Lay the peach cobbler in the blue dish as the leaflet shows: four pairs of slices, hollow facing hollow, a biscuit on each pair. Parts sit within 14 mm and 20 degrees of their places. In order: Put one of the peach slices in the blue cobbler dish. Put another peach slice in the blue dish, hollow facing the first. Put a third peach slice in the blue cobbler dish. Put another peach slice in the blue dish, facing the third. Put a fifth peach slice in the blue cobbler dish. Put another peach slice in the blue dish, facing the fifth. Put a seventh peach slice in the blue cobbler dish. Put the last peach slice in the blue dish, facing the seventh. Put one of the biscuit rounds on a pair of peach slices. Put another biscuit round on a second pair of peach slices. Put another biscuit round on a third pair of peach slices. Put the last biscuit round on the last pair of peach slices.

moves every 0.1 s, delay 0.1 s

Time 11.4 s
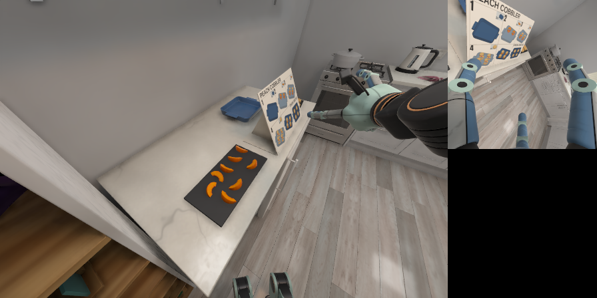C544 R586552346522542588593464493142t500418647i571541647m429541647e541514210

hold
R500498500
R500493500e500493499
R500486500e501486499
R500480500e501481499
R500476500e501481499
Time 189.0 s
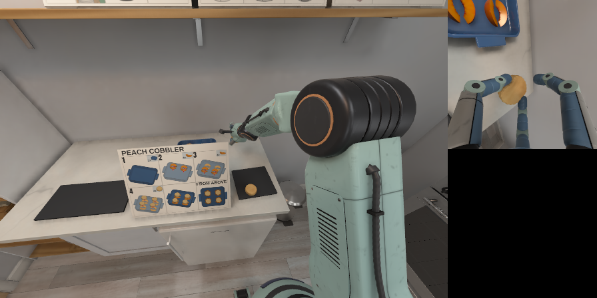C544 R519627409482569570551445567043t500470647i526515646m474515646e545530298

hold
hold
hold
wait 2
R499500502500501499500
R497501503
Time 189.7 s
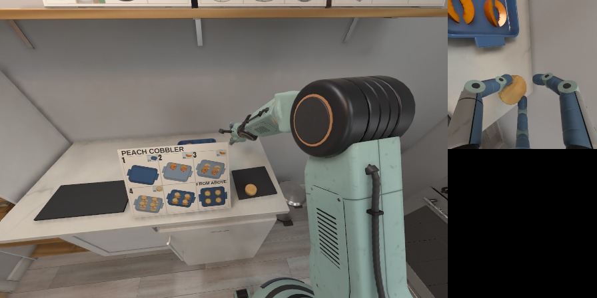C544 R519627410483569570551445566042t500472646i525514646m474515647e545530298

R497502503499501500500
R498501503
R498500503499500500500
R496500504
R484502512497499502500
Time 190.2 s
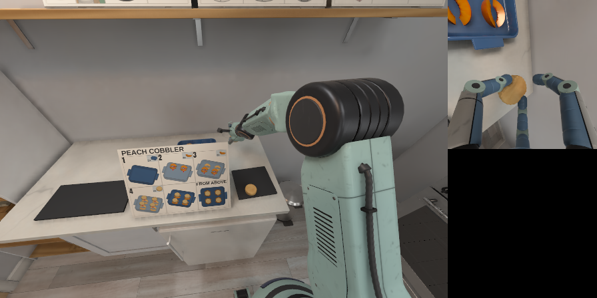C544 R517627411484570570551445566042t500472646i525514646m474515647e544531299

R470504520495499504500e488516517
R456504529496499506500e484526518
R439512526496498508500
R433497521498499509500
R445515516493500506500
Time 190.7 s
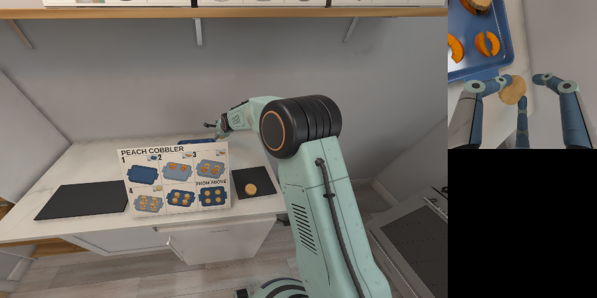C543 R496630423477572566555454569041t500472646i525514646m474515647e536541309

R455522514488501503500
R465522508485501500500
R476520501485500498500
R485519498487500498500
R492516499492500498500
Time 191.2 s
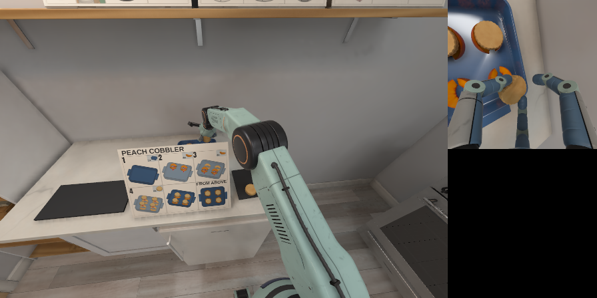C544 R476642425477585547557473577041t500472646i525514646m475515647e525561319

R497513499497500499500
R500507499499500500500
R500504499
hold
hold
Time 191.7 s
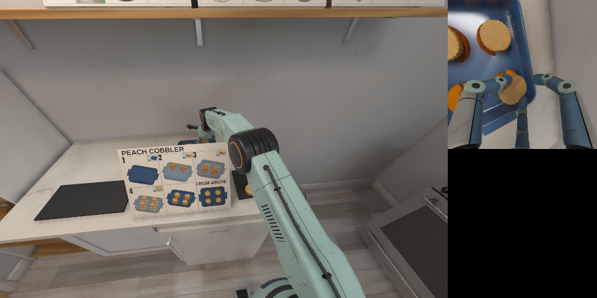C544 R474647425479588542557476579041t500472646i525514646m475515647e522569321

hold
R501502500
R501505501
R501509502
R501512503500501500500
R501514502
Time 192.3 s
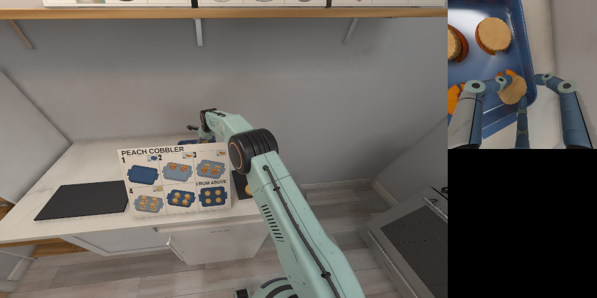C544 R475650425479588542557476579041t500472646i525514646m475515647e522570322

R500514501
R500510500
R500505500
R500502500t500496500i504502500m497501500
Rt500489500i510506500m491505500
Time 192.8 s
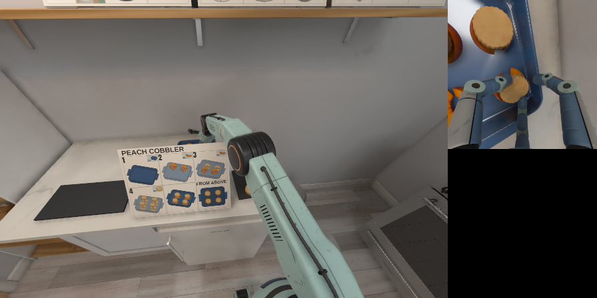C544 R475655425479588542558476578041t500472646i525514646m475515647e522573323

Rt500485500i513508500m487507500
Rt500488500i511506500
Rm494504500
hold
Ri501501500m497502500
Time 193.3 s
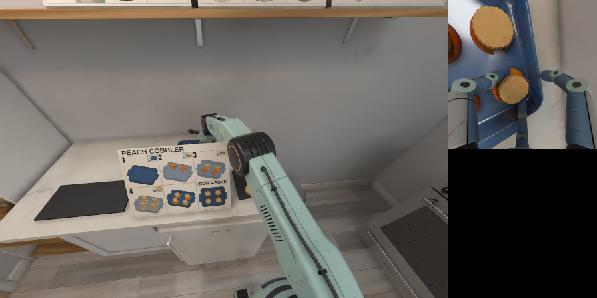C544 R475656425479588542558476578072t500455646i539522646m463521647e522573323

hold
hold
R501494500m497502500
R502486500
R508474499502501501500m498501500
R516467497504502502500m500499500
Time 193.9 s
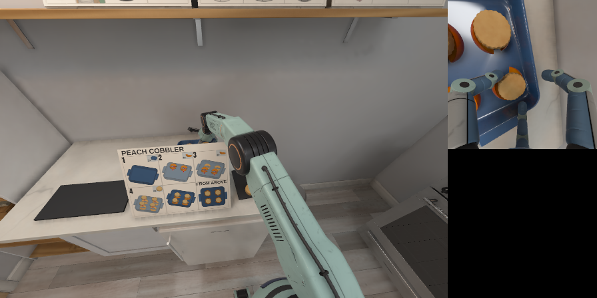C544 R476651425479588543558476578075t500455646i539522646m460523647e522572323

R526466493507504502500m501499500
R535469490508505503500
R541475485508505503500
R545481480508506502500
R548485477507507502500
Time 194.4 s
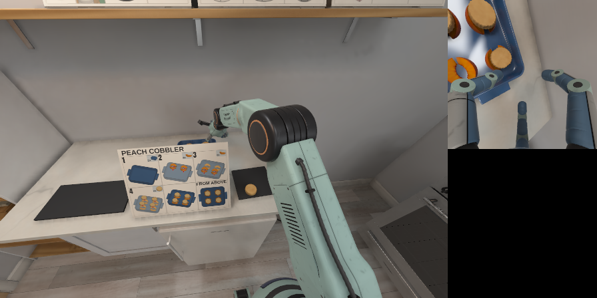C544 R493635421479580556565469569074t500455646i539523646m461522647e532548313

R551488474506507502500
R551492471505507501500
R551495467504507500500
R549499463503507500500
R546502460502507500500
